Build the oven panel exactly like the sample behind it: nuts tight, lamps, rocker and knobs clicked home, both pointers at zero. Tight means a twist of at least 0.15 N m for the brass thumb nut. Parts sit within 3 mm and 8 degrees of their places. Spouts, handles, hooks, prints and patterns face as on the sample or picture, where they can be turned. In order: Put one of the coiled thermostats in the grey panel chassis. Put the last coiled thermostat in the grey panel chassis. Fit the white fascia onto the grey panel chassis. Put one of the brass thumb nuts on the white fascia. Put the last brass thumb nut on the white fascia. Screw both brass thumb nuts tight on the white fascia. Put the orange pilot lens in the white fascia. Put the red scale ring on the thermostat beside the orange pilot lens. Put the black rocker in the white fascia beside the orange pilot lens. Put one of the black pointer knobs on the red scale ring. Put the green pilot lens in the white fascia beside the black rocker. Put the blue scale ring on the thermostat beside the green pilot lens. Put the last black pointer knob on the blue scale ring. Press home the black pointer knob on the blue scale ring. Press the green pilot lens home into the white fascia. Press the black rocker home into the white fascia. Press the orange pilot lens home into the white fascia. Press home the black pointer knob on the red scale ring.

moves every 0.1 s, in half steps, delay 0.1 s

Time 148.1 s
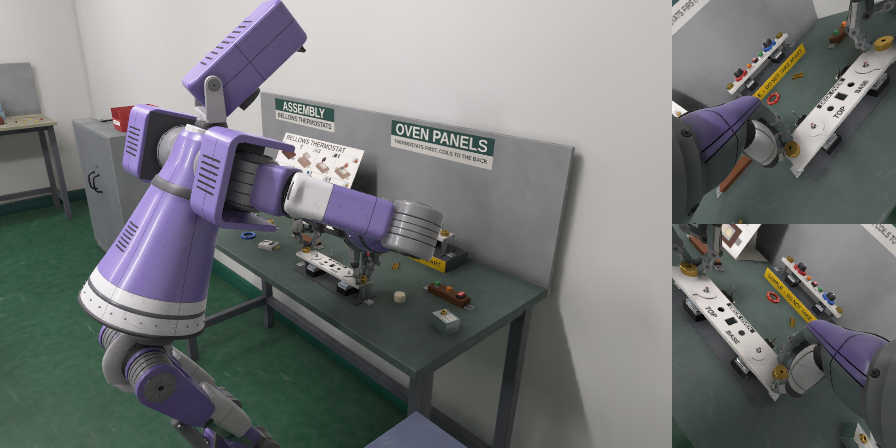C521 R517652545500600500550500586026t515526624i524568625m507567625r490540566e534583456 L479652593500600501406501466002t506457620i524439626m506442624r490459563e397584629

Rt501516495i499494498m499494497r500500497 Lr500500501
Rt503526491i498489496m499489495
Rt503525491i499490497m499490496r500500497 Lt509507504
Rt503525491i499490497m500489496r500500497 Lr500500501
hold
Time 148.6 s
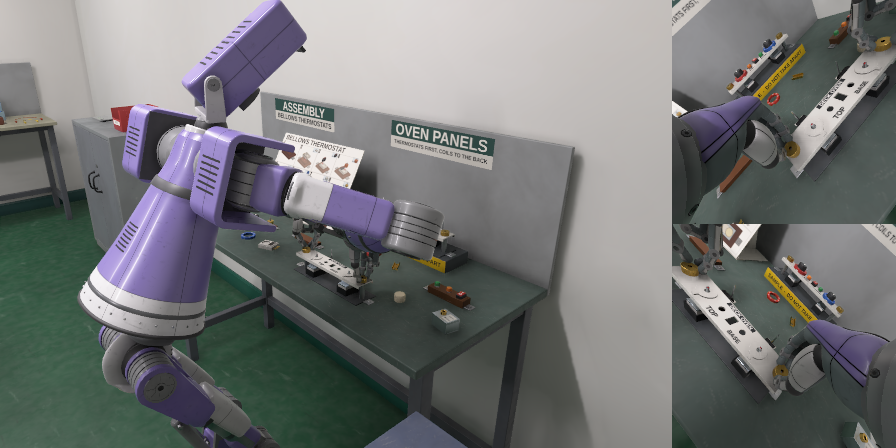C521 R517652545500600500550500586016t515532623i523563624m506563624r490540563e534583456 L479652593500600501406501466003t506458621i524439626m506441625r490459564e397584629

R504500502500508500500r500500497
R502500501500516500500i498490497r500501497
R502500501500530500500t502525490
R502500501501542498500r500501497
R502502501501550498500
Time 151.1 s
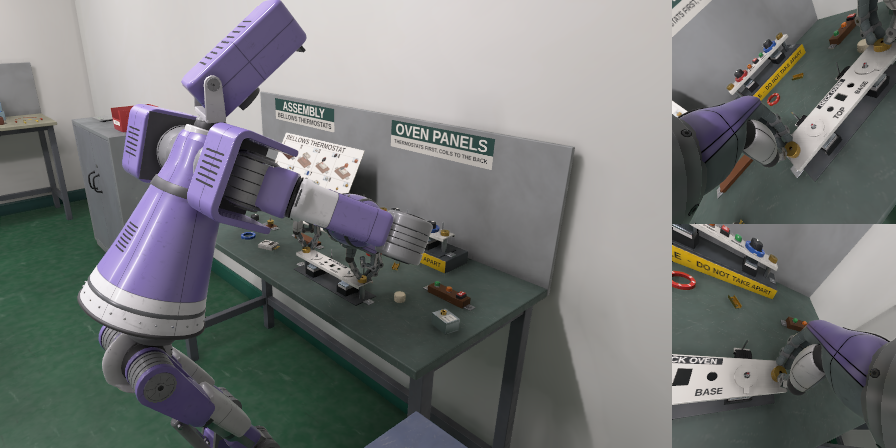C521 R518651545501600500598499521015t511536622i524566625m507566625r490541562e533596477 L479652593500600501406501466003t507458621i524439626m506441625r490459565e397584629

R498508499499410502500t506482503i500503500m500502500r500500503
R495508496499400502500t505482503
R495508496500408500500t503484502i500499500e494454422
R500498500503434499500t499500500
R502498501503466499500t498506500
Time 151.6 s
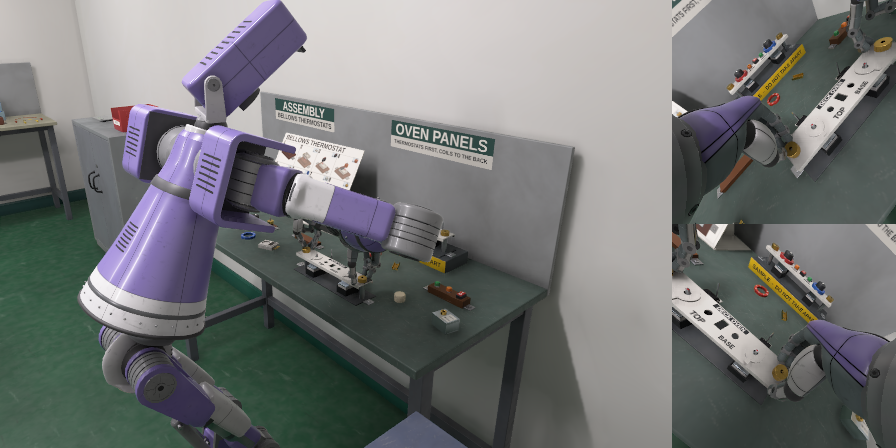C521 R517652545500600499558500581040t518515625i524570625m507570625r490540566e534586460 L479652593500600501406501466003t507458621i524439626m506441625r490459565e397584629

R501500498502488501500t497508500
hold
hold
hold
Rt500503500i500498500m500498500
Rt500508500i500493500m500492500
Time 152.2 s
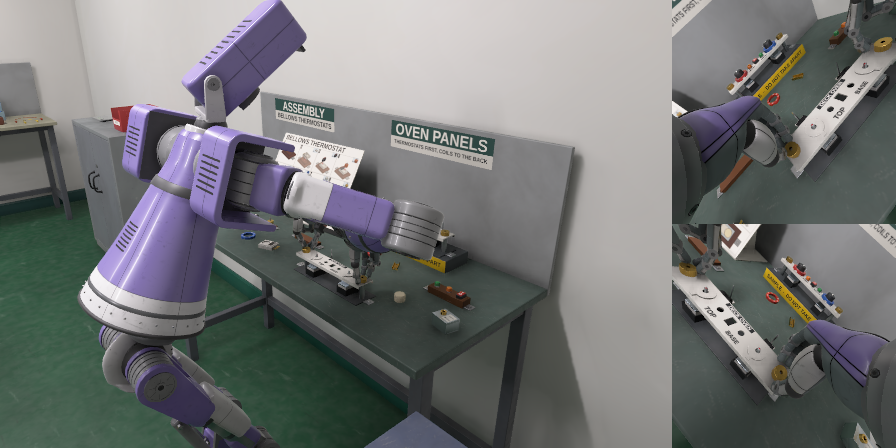C521 R517652545500600500551500586032t515523625i523570625m507570625r490540566e534583456 L479652593500600501406501466003t507458621i524439626m506441625r490459565e397584629

Rt500503499i500499500m500499500
Rt501512497i500495499m499495498r500500498
R500500500t500500499i500497500m500497500r501500500
Rt500498500r500500501
Ri500497501m500497501r500500501
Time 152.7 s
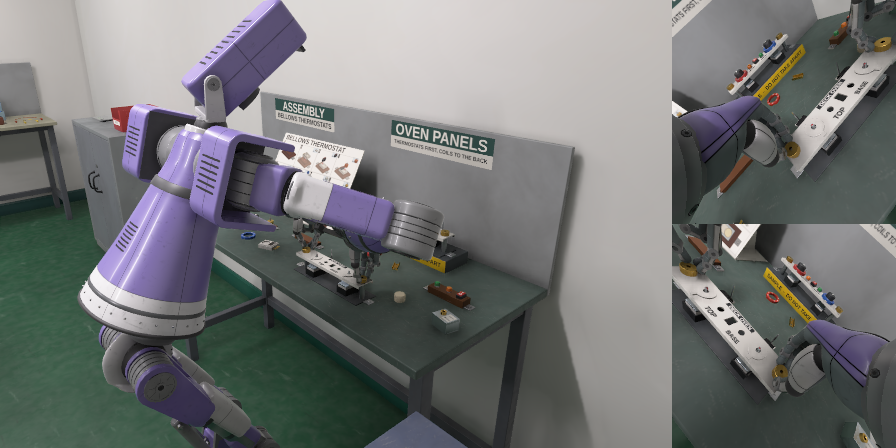C521 R517652545500600500551500586020t515529624i524564625m506564625r490540565e534583456 L479652593500600501406501466003t507458621i524439626m506441625r490459565e397584629

Rt500501500i500499500m499500500
Rt501511497i499496498m500496498r500500498
Rt501516496i499494497m500494497r500500497
Rt501511497i499496498m500495498r500500497
R500500500500506500500t501513497i499494499m500495498r500500497
R500500500500516500500t501515496i499493498m500493497r500500497
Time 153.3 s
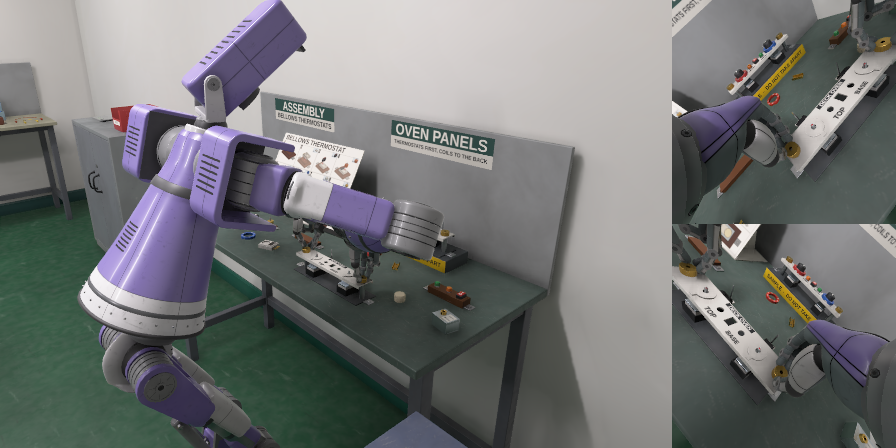C521 R517652545500600500551500586017t515530623i523562624m506562624r490540564e534583456 L479652593500600501406501466003t507458621i524439626m506441625r490459565e397584629

R500500500500530500500t501517495i499492498r500500497
R500500500500542500500t502518494i499491497m499491496r500500497
R500502500500548500500t503519494i499491497m499490496r500501497
R501502498500552500500i499491497e504524548
R501502498498552499500t507521493i498491497m499489496r500501498
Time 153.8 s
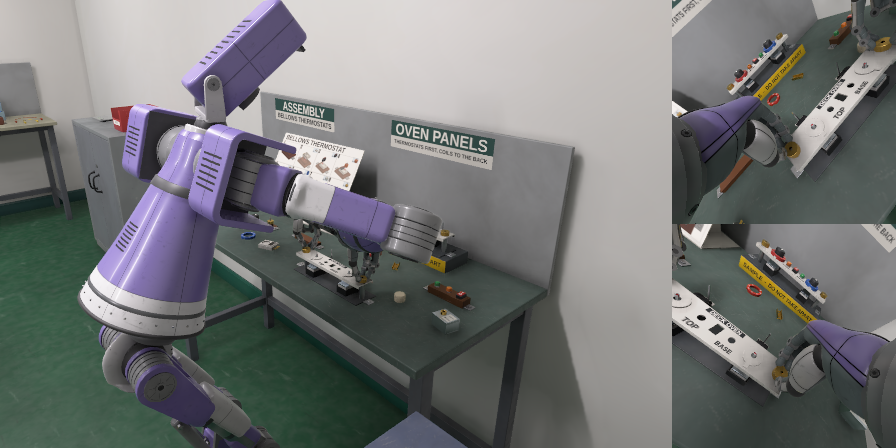C521 R517652545500600500572500569015t512531623i524560624m506562624r490541559e534588462 L479652593500600501406501466003t507458621i524439626m506441625r490459565e397584629

R501502498498552499500t509523492i498490497m499487495r500501498
R501502498500554500500t510525491m499485494
R502506496499552502500t506517495i498493498m500489496r500501499
R499508497497548501500t506517494e496524547
R500508496497542501500t507518493i498494497m500489495e494520541
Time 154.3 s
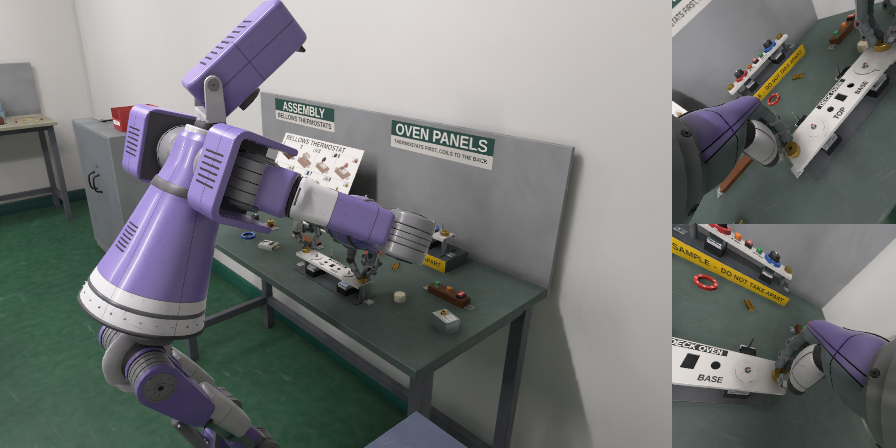C521 R517651545500600501594499534007t511536622i523556624m506561625r490542556e534594474 L479652593500600501406501466003t507458621i524439626m506441625r490459565e397584629

R500508496497528501500t507515495i499496498m499490496e495514526
R498508495497516501500t508512496i499497499m499491496
R498508495t508510497i499498500m499492497
Rt508508498i499499500
Rt507507498m500493498
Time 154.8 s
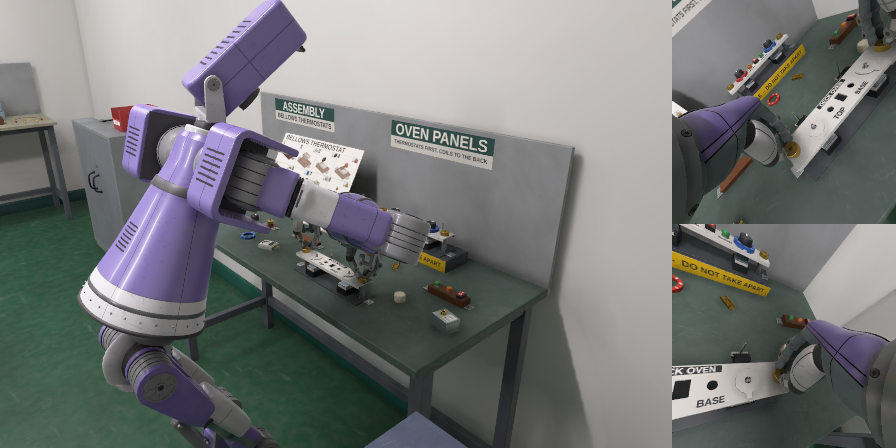C521 R518651546501600500600499509006t509537622i523555623m506561625r490543556e533597480 L479652593500600501406501466003t507458621i524439626m506441625r490459565e397584629

Rt507506499m500494498
Rt507505499i499500500
R498508495499494502500t506501500i500503501m500498499r500499502
R498508495499486502500t506493501i501510501m500504499r500498506
R498508495499474502500t505488502i501514501m500509500r500498508
R500508496499460502500t504486503i501514502m500509501r500499508
R501508498499432502500t503484503i500508501e508464440
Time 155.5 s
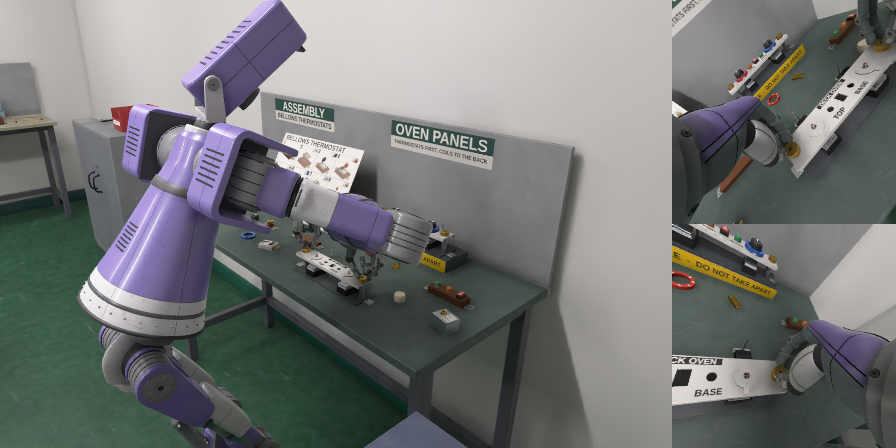C521 R518651545500600500598500521016t513535622i524566625m507567625r490540563e533596477 L479652593500600501406501466003t507458621i524439626m506441625r490459565e397584629

R496508498499408502500t503483503i500502501r500500502e505452418
R495508496500400500500t502482503e497450411
R496508494500408500500t501481503i500499500e492456421
R501502498503434499500t499495501
R500500500502464501500t498505499
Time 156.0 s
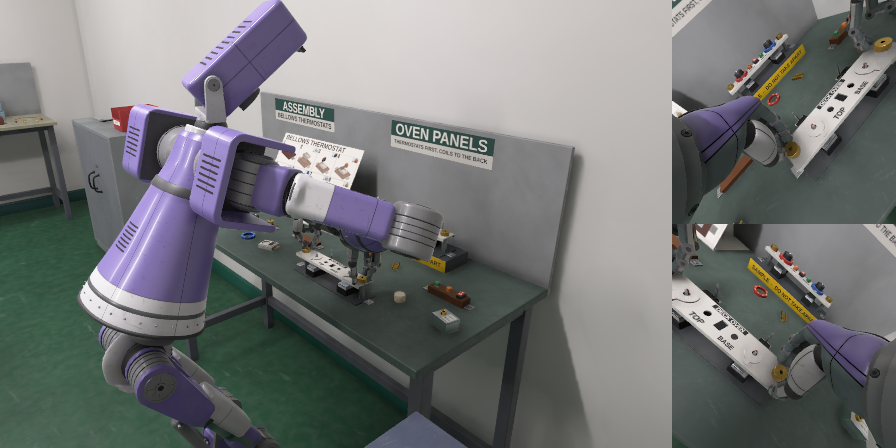C521 R517652545500600499558500581039t517516625i524570626m507571626r490540566e534585460 L479651593500600501406501466003t507458621i524439626m506441625r490459565e397584629

R500500500500486500500t498508499
Rt499506499
hold
hold
Rt500505500i500494500m500494500
Rt500511500m500489500
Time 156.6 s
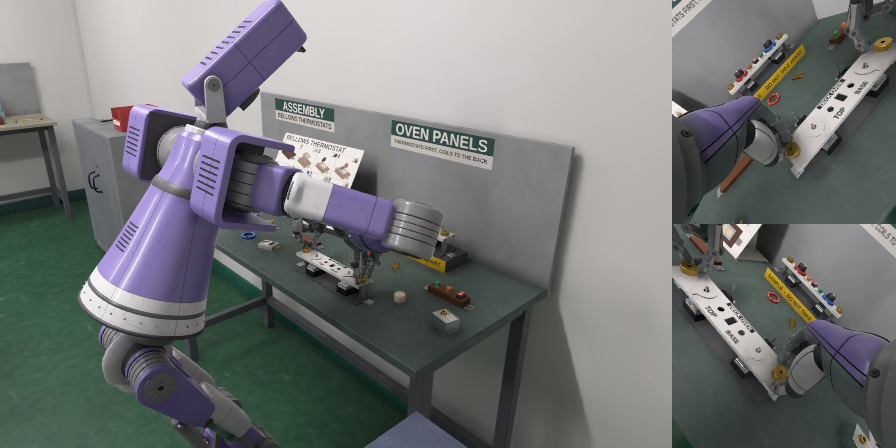C521 R517652545500600500550500587032t515523624i524570626m507570626r490540566e534583456 L479651593500600501406501466003t507458621i524439626m506441625r490459565e397584629

Ri500494500m500494500
Rt500501500i500494500m500494500
Rt501506498i500496499m499497498r500500499
Rt502517494i499492497m499491496r500500497
Rt503527489i498489495m499488493
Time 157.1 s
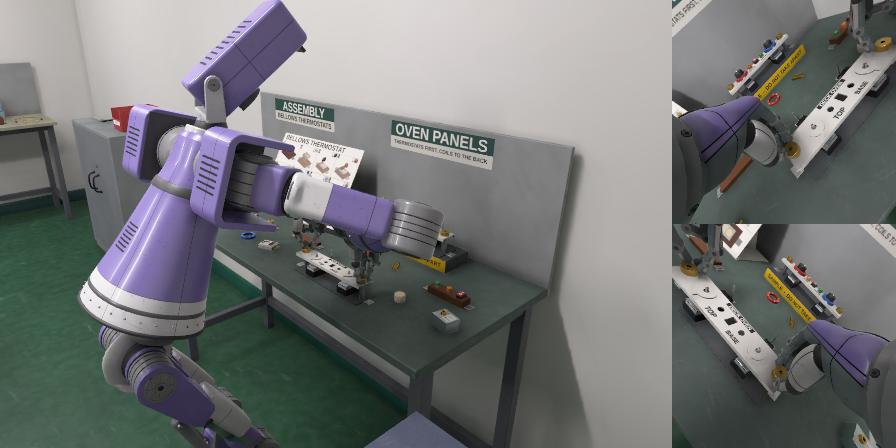C521 R517652545500600500550500587019t515528625i524562626m507563626r490540566e534583456 L479651593500600501406501466003t507458622i524439626m506441625r490459565e397584629

Rr500500497
R500500500500504500500i498489496r500500497
R502500501500510500500
R502500501500522500500t501524491i498488496r500500497
R502500501500536500500r500501497
